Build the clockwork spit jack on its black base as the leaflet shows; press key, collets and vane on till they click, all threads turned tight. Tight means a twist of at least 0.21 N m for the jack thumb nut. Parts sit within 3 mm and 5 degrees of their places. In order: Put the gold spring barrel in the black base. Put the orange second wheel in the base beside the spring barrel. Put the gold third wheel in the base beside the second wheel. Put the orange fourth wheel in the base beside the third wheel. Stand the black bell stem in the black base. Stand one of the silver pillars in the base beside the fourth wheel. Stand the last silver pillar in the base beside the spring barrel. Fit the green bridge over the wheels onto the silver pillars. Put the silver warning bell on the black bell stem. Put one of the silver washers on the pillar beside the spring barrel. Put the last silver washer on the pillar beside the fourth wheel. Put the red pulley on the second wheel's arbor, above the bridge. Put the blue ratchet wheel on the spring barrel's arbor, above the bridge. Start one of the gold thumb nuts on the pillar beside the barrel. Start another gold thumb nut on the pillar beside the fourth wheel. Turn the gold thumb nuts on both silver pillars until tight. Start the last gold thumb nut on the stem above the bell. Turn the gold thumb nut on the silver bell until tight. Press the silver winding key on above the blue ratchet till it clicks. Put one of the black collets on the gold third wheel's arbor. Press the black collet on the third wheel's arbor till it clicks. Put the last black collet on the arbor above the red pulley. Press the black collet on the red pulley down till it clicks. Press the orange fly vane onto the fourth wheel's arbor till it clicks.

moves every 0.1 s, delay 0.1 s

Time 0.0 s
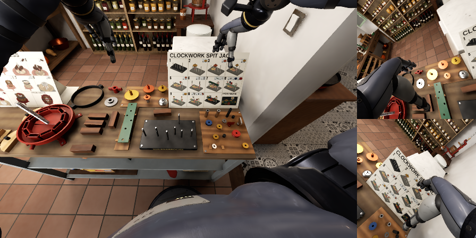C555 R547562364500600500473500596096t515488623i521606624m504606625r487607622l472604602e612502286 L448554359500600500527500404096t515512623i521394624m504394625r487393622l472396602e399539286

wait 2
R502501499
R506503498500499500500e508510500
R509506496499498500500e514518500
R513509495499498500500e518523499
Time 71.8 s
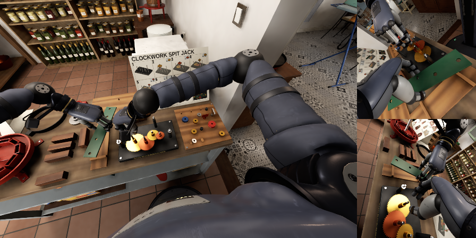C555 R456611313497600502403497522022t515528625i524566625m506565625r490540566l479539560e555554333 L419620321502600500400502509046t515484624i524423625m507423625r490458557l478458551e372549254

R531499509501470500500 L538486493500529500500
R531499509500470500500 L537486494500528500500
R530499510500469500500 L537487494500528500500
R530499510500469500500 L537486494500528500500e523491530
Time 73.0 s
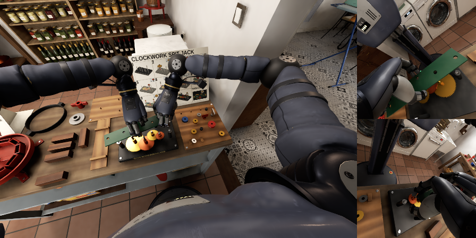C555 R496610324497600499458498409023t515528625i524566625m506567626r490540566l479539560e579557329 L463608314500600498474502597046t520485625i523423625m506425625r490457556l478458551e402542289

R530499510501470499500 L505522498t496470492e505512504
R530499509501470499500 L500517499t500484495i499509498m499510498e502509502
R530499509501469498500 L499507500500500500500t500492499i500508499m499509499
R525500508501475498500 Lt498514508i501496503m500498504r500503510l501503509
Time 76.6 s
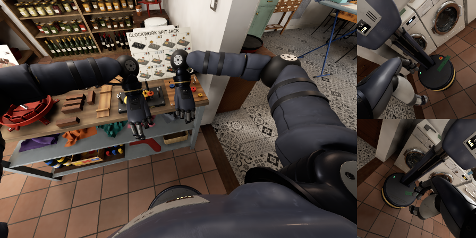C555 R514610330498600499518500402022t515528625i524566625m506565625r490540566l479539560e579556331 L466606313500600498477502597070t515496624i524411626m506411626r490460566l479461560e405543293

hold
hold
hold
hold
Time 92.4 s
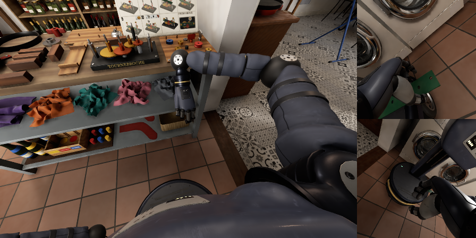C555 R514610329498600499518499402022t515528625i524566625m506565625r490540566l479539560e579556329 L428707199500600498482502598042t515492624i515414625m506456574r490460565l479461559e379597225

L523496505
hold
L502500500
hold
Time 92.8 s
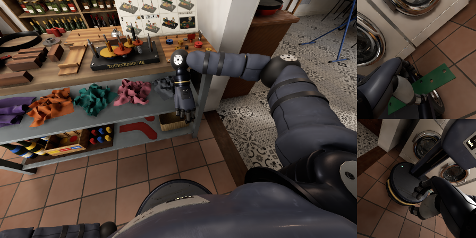C555 R514610329498600499518499402022t515528625i524566625m506565625r490540566l479539560e579556329 L436706201500600498482502598042t515492624i515414625m506456574r490460566l478461559e382601228

hold
Li501499500m500500501
Lt500505501i502494501m500499512
Lt500512501i505487501m499486534
Lt500517499i506483499m499456547
Lt501515498i507487498m500442538
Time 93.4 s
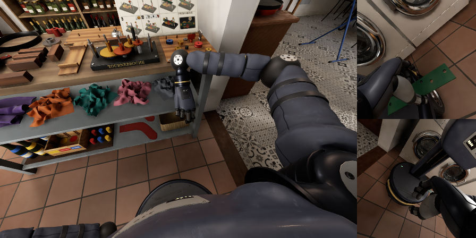C555 R514610329498600499518499402022t515528625i524566625m506565625r490540566l479539560e579556329 L436706201500600498482502598057t515500626i518404627m505452598r490460566l478461559e382601228

Lm501452518
Lm501473502
hold
Lt500501500
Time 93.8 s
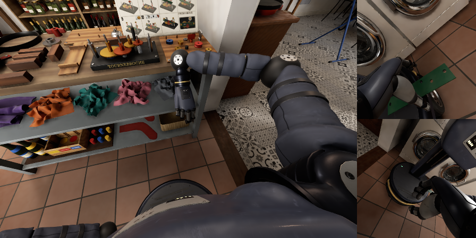C555 R514610329498600499518499402022t515528625i524566625m506565625r490540566l479539560e579556329 L436706201500600498482502598096t515512623i524395624m506396626r490460566l478461559e382601227

Lt500488501i500508501m501509500
Lt500484501i500512501m501512500
L500501500t500486501i500513500m500512500
Li500510500m500512500
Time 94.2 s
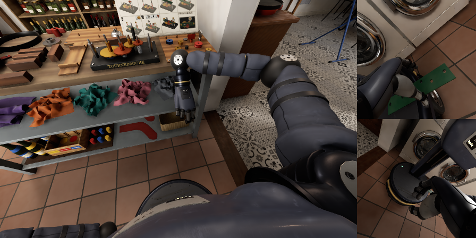C555 R514610329498600499518499402022t515528625i524566625m506565625r490540566l479539560e579556329 L436706201500600498482502598083t515502624i524405626m507403625r490460566l478461559e382601227

L500501500t500492500i500504500m500506500
L500501500t500498499i500505500m500505500
L500502500t500500498m500504500
Lt500504500
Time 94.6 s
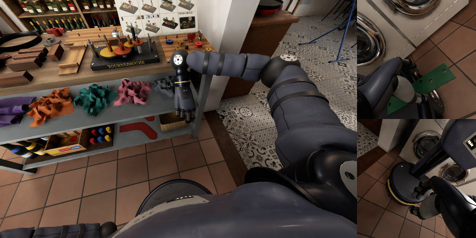C555 R514610329498600499518499402022t515528625i524566625m506565625r490540566l479539560e579556329 L436707201500600498482502598066t515493625i524413625m506412625r490460566l478461559e382601228

L501502500t500494500i500505500m500507499r500499499l501499499
L501505500t500499500i500501500m500501500r500499500l501500500
L501507500t500491500i500504500m500503500r500500499l500500499
L501507501500499500500t500500499i500498500m500497500r500500501l500500501
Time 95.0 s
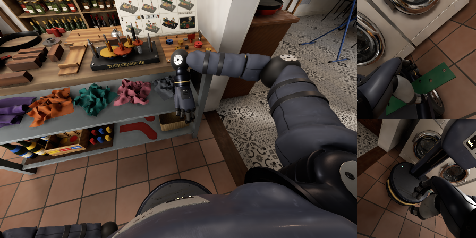C555 R514610329498600499518499402022t515528625i524566625m506565625r490540566l479539560e579556329 L436709201500600498482502598060t515491625i524416625m506417625r490460565l479461559e383603228

L501509501m500498500
L501512500
L500512499
L500508500
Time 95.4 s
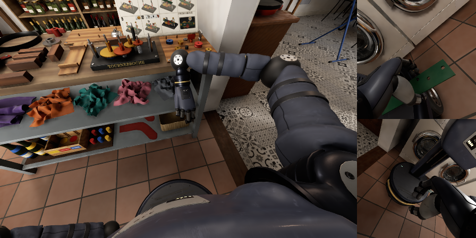C555 R514610329498600499518499402022t515528625i524566625m506565625r490540566l479539560e579556329 L437713201500600498481502598061t515491624i524415625m506415625r490460566l479461560e385605228

L500505501
hold
L500501500
hold
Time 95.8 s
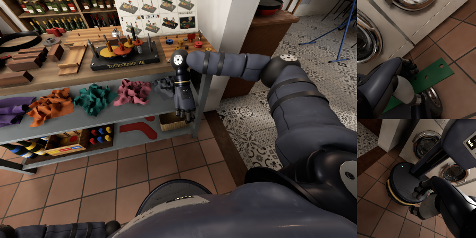C555 R514610329498600499518499402022t515528625i524566625m506565625r490540566l479539560e579556329 L437715201500600498481502598062t515491624i524415625m506415625r490460566l479461560e386606229

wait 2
Lt500494500i500505500m500505500
hold
Lt500494500i500505500m500505500
Lt500496500i500505500m500505500
Lt500501500i500505500m500505500
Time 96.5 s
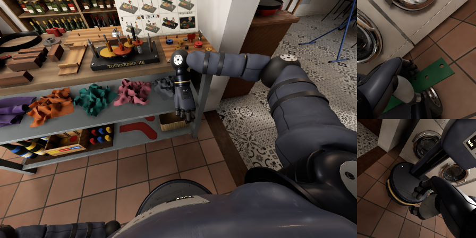C555 R514610329498600499518499402022t515528625i524566625m506565625r490540566l479539560e579556329 L437715201500600498481502598052t515487624i524419625m506419625r490460566l479461560e386606229

Li500505500m500505500
Lt500493500i500503500m500503500l500500499
Lt501478497i499508499m500508498r500500497l500500498
Lt503465491i499514497m499513495l501500497
Lt503463490i498516497m499516495r500500497
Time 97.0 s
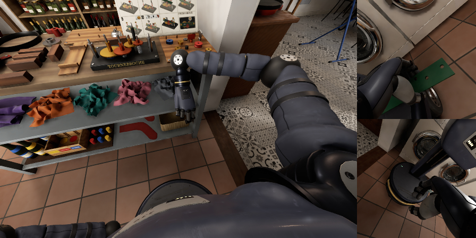C555 R514610329498600499518499402022t515528625i524566625m506565625r490540566l479539560e579556329 L437715201500600498481502598048t515486624i524423626m506423626r490460566l479461559e386606229

Lt503463489i498519496m499518494r500500497l501499497
Lr500500497
Li499519496l500500498
Lr500500497l500500498
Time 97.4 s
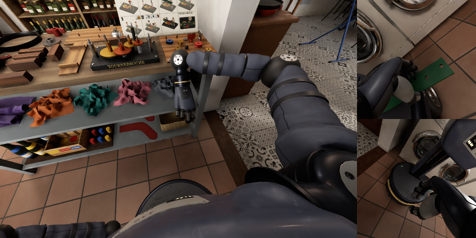C555 R514610329498600499518499402022t515528625i524566625m506565625r490540566l479539560e579556329 L437715201500600498481502598046t515484624i523423625m506423625r490460561l479460556e386606229

hold
hold
L500498499r500499498l500499498
L500497499
L500495500
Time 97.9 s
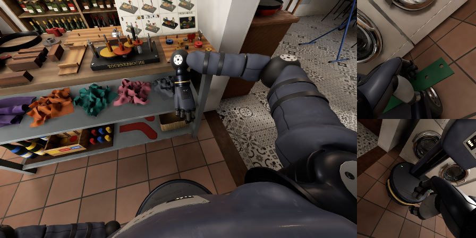C555 R514610329498600499518499402022t515528625i524566625m506565625r490540566l479539560e579556329 L437714201500600498481502598046t515484624i524423625m506423625r490459558l479459553e386606229

L500492500m500518495r499499499l500499499
L500491500
L500491500
Lr500499499l500500499
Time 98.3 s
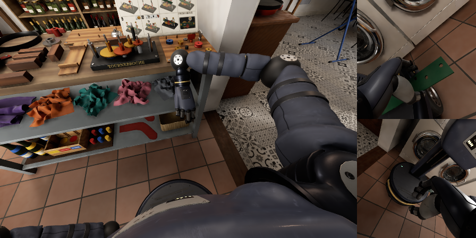C555 R514610329498600499518499402022t515528625i524566625m506565625r490540566l479539560e579556329 L437712201500600498481502598046t515484624i524423625m507423625r490458557l478458552e385605228

hold
hold
L497500500500502500500
L495502501500504500500
L494503501500504499500
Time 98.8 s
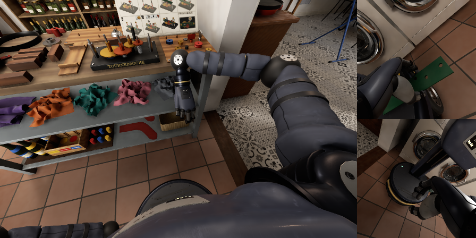C555 R514610329498600499518499402022t515528625i524566625m506565625r490540566l479539560e579556329 L436711201500600498482502598046t515484624i524423625m507423625r490458556l478458551e385604228

L494504501500504499500
L493504501500504500500
L494503501500504500500
L496502501
